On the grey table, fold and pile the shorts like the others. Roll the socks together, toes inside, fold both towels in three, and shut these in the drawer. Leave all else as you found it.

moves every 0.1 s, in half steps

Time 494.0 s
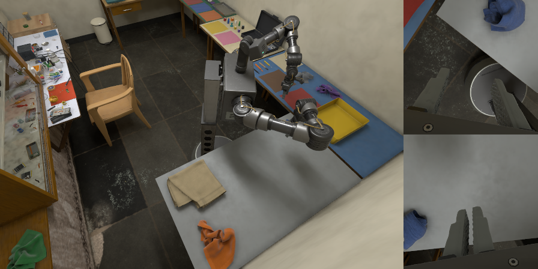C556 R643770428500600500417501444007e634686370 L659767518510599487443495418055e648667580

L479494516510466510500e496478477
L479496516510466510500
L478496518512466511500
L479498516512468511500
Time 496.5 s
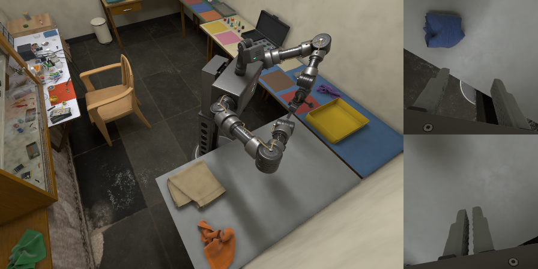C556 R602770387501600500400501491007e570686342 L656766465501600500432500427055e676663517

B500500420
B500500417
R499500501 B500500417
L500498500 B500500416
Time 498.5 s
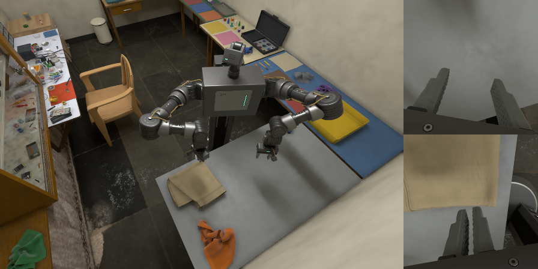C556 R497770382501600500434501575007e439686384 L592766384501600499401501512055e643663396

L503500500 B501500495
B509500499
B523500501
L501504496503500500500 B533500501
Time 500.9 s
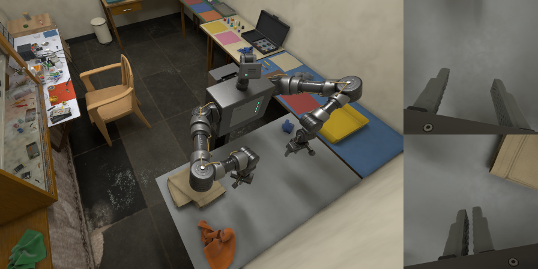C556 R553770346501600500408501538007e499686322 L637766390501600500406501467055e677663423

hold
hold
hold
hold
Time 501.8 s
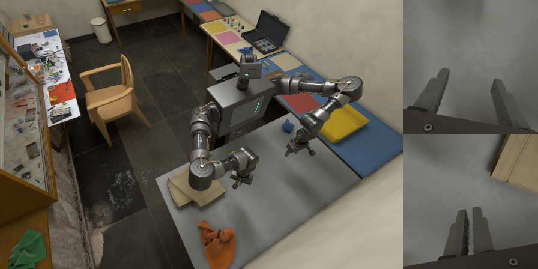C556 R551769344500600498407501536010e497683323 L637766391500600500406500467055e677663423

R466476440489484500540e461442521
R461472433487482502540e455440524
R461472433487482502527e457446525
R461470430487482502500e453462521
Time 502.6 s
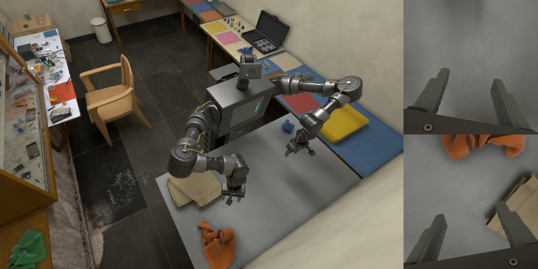C556 R537758317502598482401504512066e478669330 L637766390500600500406500467055e677663423

R464472433487482502500
R463472435487482502500
R461472433486482500500
R463472432486482500500e461500515
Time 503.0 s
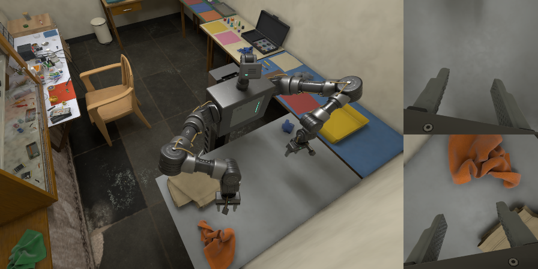C556 R529752303504596473400504499066e469670333 L637766391500600500406500467055e677663423

R463472432487482502500
R463470432486482503500
R463472432486482500500
R464472433486482500500
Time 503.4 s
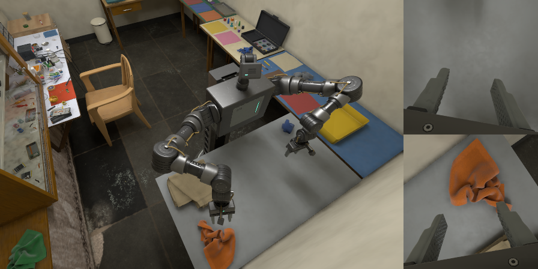C556 R522747289507594466401502486066e462671336 L637766391500600500406500467055e677663423

R463472435487484502500
R469476446489486503500
R479482461492490500500
R489490479
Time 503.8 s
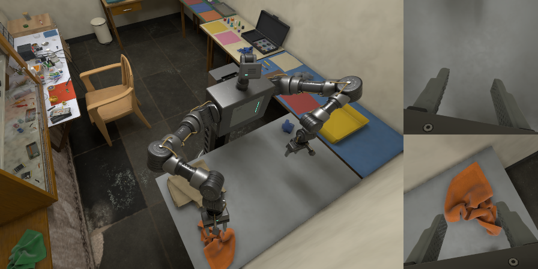C556 R516742278510591460403500476066e457673337 L637766390501600500406501467055e677663423

R497496492497498500500
hold
hold
hold
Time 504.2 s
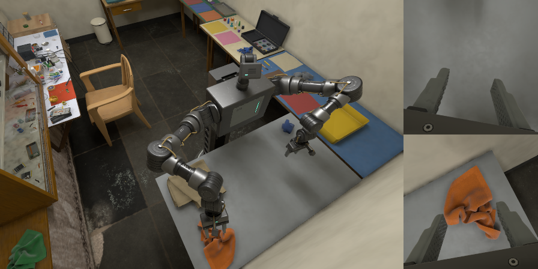C556 R515741277511591459403500475066e457673337 L637766391501600500406501467055e677663423

R500514494500500500494
R501530484499498499500
R501550473496496499500
R500562465496496499494e498544484
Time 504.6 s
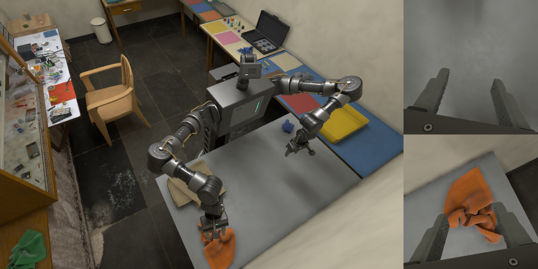C556 R516745275511590459403500474060e457676336 L637766391501600500406501467055e677663423

R500570462496494499500e501554482
R502572460494494497494
R503570462494494497500
R502570463494494497494
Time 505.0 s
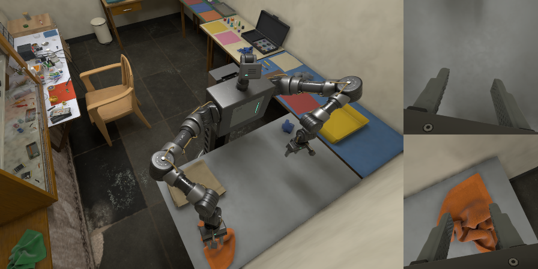C556 R516761266514589456405500470048e458686332 L637766390501600500406501467055e677663423

R500570462493494499500
R500570462494494497500
R502572460496494499500
R503570462496494499500
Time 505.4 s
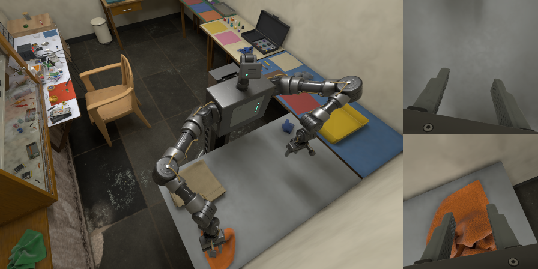C556 R516776258517587454406500466042e461694329 L637766391501600500406501467055e677663423

R503570462493494499500e519550485
R502568463494496497500e515552490
R500558470496496499500e517542491
R502542477496496499500
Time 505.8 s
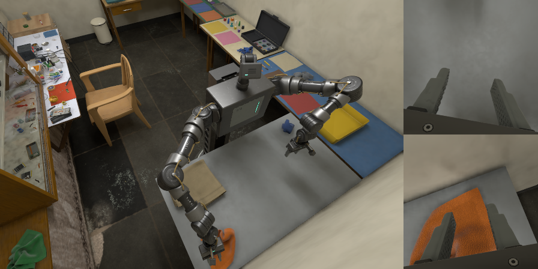C556 R516789251519586452407500463042e465703327 L637766390501600500406501467055e677663423

R502522489
R501506496
hold
hold
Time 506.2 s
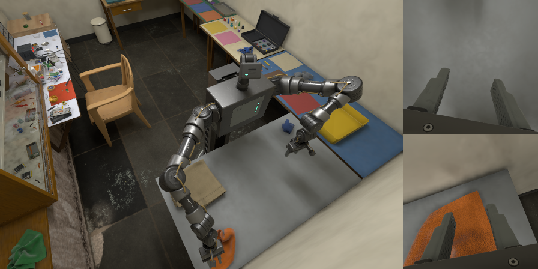C556 R517792249520585451407500462042e467705326 L637766391501600500406501467055e677663423

hold
R503510497500498500500
R504520493
R508534488500494500500
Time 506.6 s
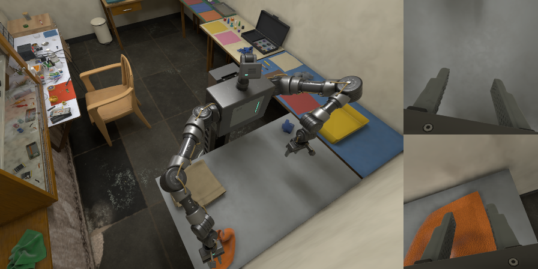C556 R517795248521585451408500461042e468707326 L637766391501600500406501467055e677663423

R512542484500492500500
R511548483500492500500
R512550481500492500500
R511550483500492500500
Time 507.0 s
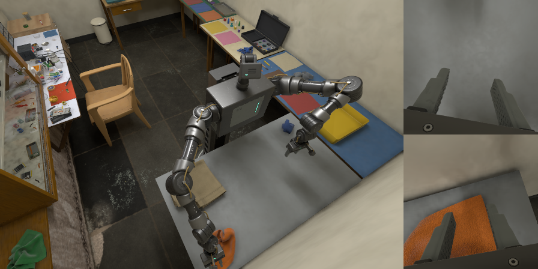C556 R520805245523585453410500456042e474713324 L637766390501600500406501467055e677663423

R512548484500492500500
R509548484
R509548484499498499500
R508540486
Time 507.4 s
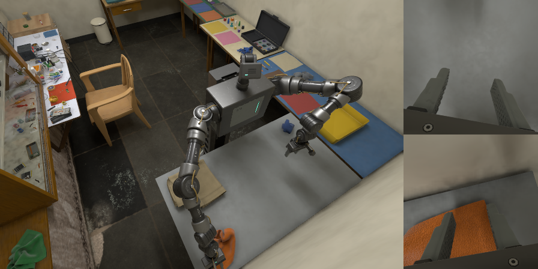C556 R522814241525585454412500453042e481721323 L637766391501600500406501467055e677663423

R507528490
R503514494
hold
hold
hold
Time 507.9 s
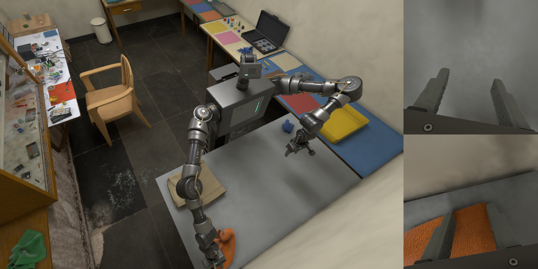C556 R522817240525585453412500453042e485725323 L637766391501600500406501467055e677663423

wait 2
R501502501
R501504501
R500506500
R500506500
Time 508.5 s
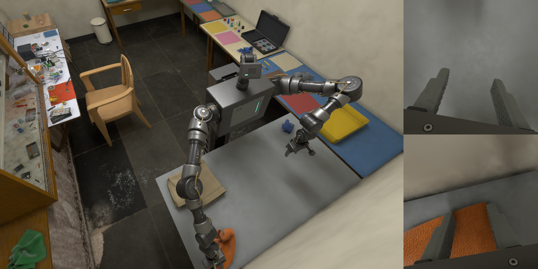C556 R522818240525585453412500453042e485726323 L637766391501600500406501467055e677663423

R500508500
R500508500500500500497
R500508500
hold
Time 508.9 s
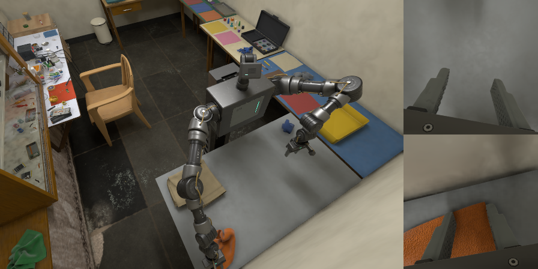C556 R522819240525584453412500453039e486727323 L637766391501600500406500467055e677663423

hold
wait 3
R500506500501500501490
R501508501501500501490
R501508501501500501490
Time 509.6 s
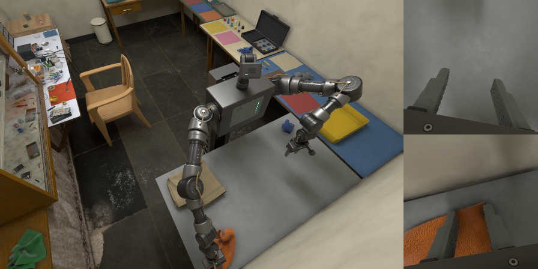C556 R523819240525585453412500453029e486727323 L637766391501600500406500467055e677663423

R499508501500500500490
R499508501500500500490
R499508501501500501490
R499508501501500501490
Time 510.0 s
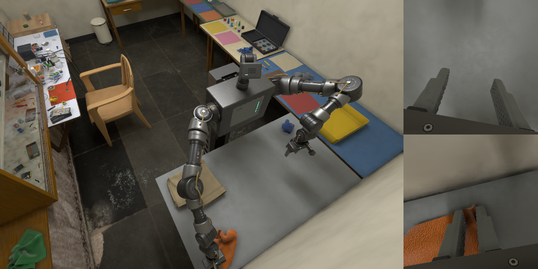C556 R523819240525584453412500453015e486727323 L637766391501600500406500467055e677663423

R499508501501500501492
R499508501501500501495
hold
hold
hold
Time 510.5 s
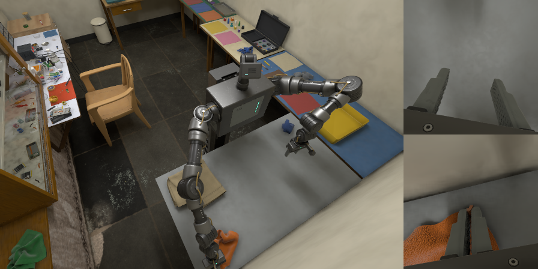C556 R522819240525585453412500453004e486727323 L637766391501600500406500467055e677663423

hold
R499508501501498501490
hold
hold
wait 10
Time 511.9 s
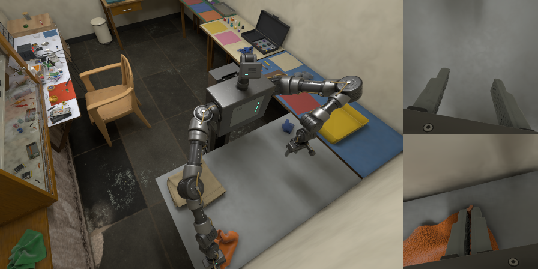C556 R523819240525585453412500453004e486727323 L637766391501600500406500467055e677663423

R499496504 L501500493499498504533
R499480507 L504502487495494509500
R500456508 L506502481492490514500
R500436508 L506504479491486519500
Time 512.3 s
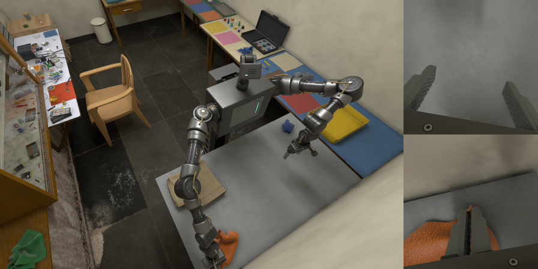C556 R522813241525585454412500453004e483723323 L638766388494600496408493462088e681665426

R502430513 L506502479489486520500
R500432514 L505504477489486520500
R502434516 L503504476488486519500
R503434514 L502504477488484519500
